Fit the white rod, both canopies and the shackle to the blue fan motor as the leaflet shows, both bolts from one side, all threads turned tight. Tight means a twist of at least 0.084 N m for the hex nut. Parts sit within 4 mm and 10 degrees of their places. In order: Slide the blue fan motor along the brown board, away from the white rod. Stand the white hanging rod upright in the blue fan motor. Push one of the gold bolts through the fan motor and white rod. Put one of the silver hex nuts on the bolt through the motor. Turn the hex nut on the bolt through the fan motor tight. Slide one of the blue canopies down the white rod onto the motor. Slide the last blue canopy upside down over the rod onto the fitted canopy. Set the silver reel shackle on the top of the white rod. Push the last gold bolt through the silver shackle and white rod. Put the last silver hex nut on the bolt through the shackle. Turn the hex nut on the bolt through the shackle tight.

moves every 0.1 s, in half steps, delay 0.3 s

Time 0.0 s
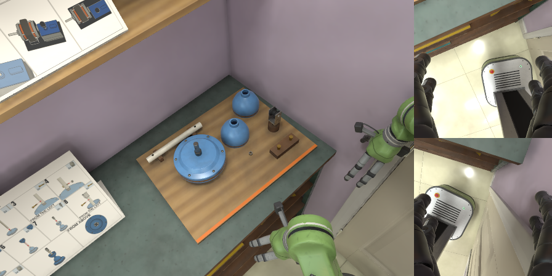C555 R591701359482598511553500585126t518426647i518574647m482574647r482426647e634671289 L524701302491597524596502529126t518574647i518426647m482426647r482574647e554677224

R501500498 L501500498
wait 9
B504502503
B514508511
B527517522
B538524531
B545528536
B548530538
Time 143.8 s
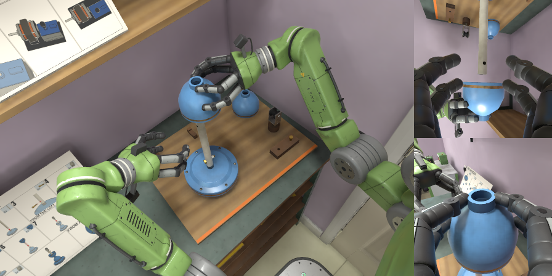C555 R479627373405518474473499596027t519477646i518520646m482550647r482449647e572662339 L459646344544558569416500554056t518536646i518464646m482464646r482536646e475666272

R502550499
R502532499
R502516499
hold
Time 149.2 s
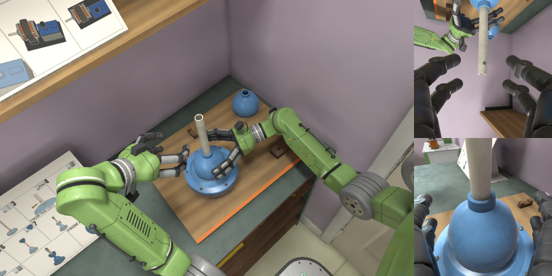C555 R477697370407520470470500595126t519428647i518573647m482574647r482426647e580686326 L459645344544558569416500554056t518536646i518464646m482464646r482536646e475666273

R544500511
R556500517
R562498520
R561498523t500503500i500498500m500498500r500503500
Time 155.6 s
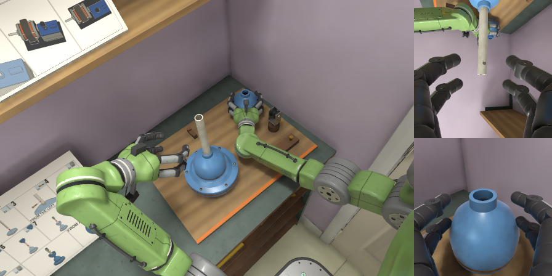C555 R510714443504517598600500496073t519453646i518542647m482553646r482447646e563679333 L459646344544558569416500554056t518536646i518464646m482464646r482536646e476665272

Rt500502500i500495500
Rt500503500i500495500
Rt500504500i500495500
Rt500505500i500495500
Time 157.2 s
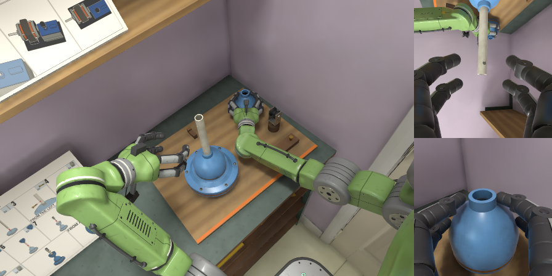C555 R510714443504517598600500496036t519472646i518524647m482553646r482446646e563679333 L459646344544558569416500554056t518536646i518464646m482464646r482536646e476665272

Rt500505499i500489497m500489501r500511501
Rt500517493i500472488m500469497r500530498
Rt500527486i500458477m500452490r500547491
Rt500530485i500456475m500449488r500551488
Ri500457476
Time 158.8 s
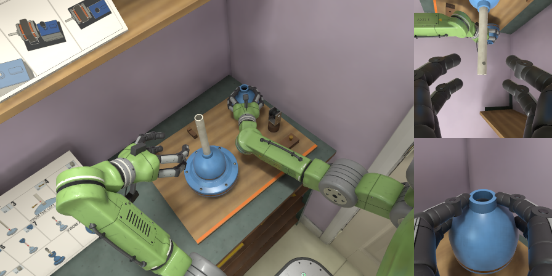C555 R509705441498515599600495502027t518479646i518522646m482549646r482450646e566677331 L459646344544558569416500554056t518536646i518464646m482464646r482536646e476665272

R483446460523464464500
R482446458526466465500
R482448458527468463500
R485448458530470464500
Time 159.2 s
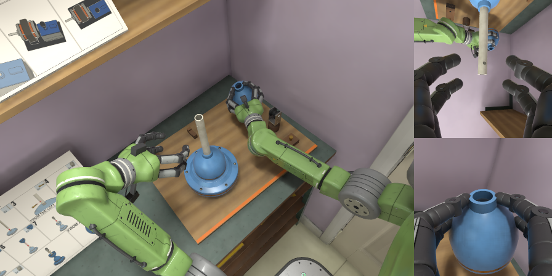C555 R504693433476507597592470525027t518479646i518522646m482549646r482450646e576676323 L459645344544558569416500554056t518536646i518464646m482464646r482536646e476665272

R485446458532472467500
R485446458535474467500e524506479
R485446458538474467500e521514481 Le498500501
R483446460539476469500
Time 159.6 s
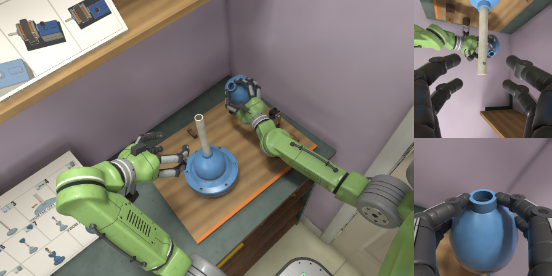C555 R500682425457499590575443535027t518479646i518522646m482549646r482450646e584673316 L459646344544558569416500554056t518536646i518464646m482464646r482536646e476665272

R483446460540476471500
R485448458542478472500
R485448458543480474500
R485448458544480475500
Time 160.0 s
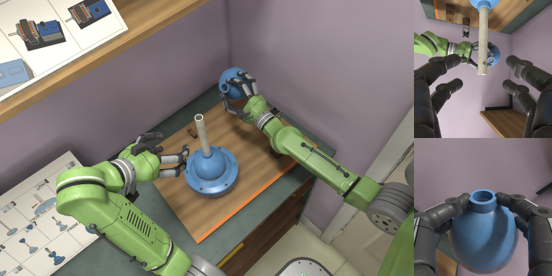C555 R495669415437488577548416526027t518479646i518522646m482549646r482450646e589674312 L459645344544558569416500554056t518536646i518464646m482464646r482536646e476665272

R483450460547480476500
R485454461548482477500
R483454460549482479500t500528486i500458477m500451488r500549488
R483456460549482482500e488514517
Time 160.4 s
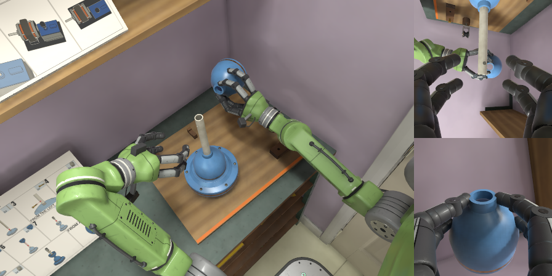C555 R491658405423480561527404502027t518479646i518522646m482549646r482450646e590683310 L459646344544558569416500554056t518536646i518464646m482464646r482536646e476665272

R485460461550482483500
R485462461552482485500
R486464463552484485500
R484466464553484486500
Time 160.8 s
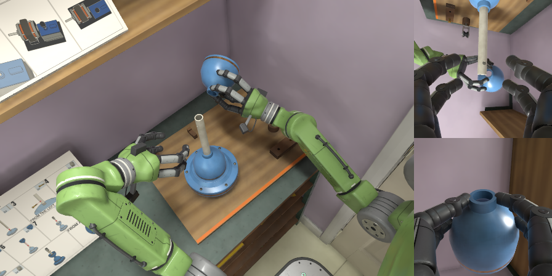C555 R487649396413475542513406469027t518479646i518522646m482549646r482450646e589689313 L459645344544558569416500554056t518536646i518464646m482464646r482536646e476665272

R484470464553482489500
R487474464554482491500
R487474464553484493500
R487476464553484493500
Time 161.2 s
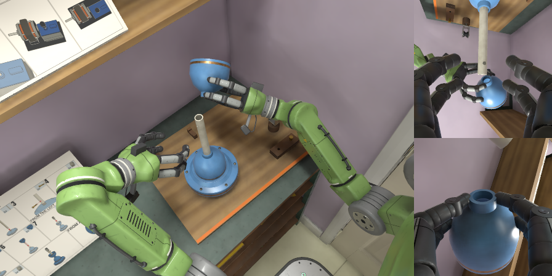C555 R483642387406473520508424436027t518479646i518522646m482549646r482450646e585691317 L459646344544558569416500554056t518536646i518464646m482464646r482536646e476665272

R488480466553482493500
R491484469553482496500
R492488471553480499500
R493492472548480500500
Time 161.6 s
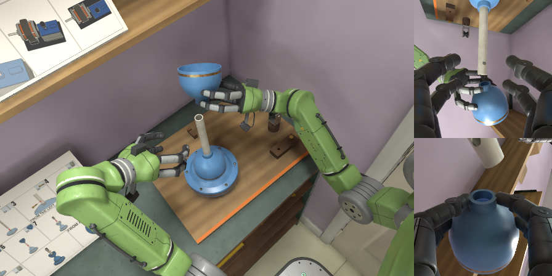C555 R480637379403475498514454412027t518479646i518522646m482549646r482450646e580691324 L459646344544558569416500554056t518536646i518464646m482464646r482536646e476665272

R493498475544482501500
R495518484530488502500i500459478
R498530491514494502500
R502524496
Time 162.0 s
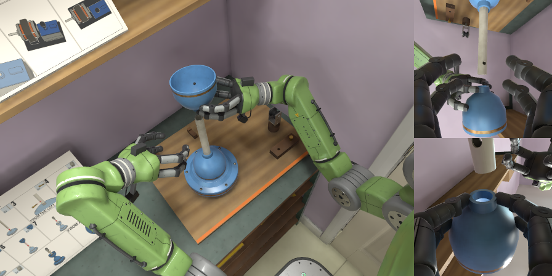C555 R478635372405481475527490404027t518479646i518522646m482549646r482450646e575689333 L459646344544558569416500554056t518536646i518464646m482464646r482536646e476665272

hold
hold
hold
R502502499
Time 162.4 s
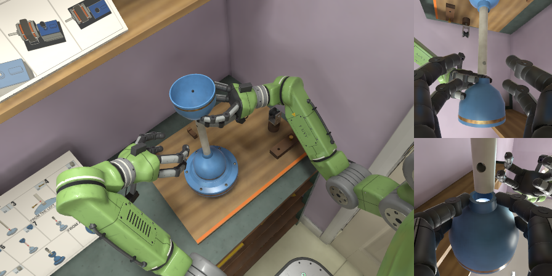C555 R477640370406483470531500405027t518479646i518522646m482549646r482450646e574689334 L459646344544558569416500554056t518536646i518464646m482464646r482536646e476665272

R502508496
R502510496498500501500
R502510496
R503510498
R502510499
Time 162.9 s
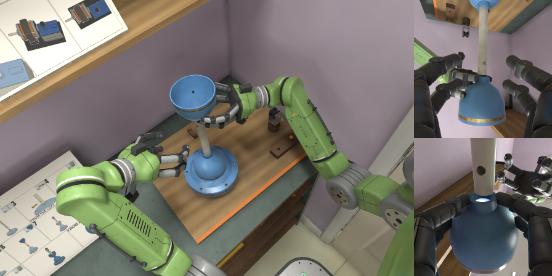C555 R477641370406483470531500405027t518479646i518522646m482549646r482450646e574690334 L459646344544558569416500554056t518536646i518464646m482464646r482536646e476665272

R502510499
R502508499
hold
hold
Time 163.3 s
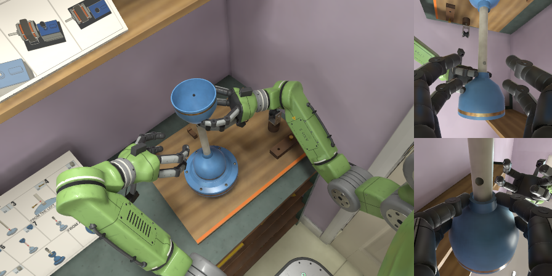C555 R477644370406482470531499405027t518479646i518522646m482549646r482450646e575690333 L459646344544558569416500554056t518536646i518464646m482464646r482536646e476665272

hold
R503520498
R502542499
R502564499
R502576499
